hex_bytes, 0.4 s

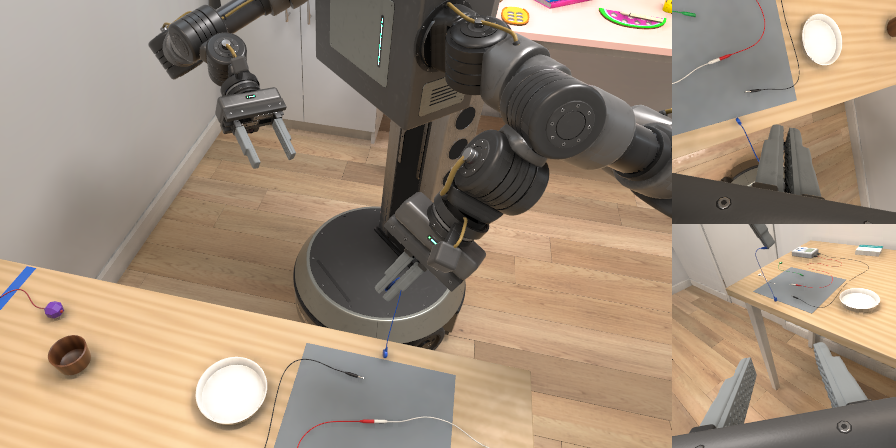R -100 525 679, 44 41 -80, -85 -10 -52, 56. L 78 517 395, -50 86 -7, -71 -36 61, 4. Camera 682, 1 71 70, 100 -2 0

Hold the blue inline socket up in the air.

8227C393A7F382E7E67E37C18458068177D5671FFB
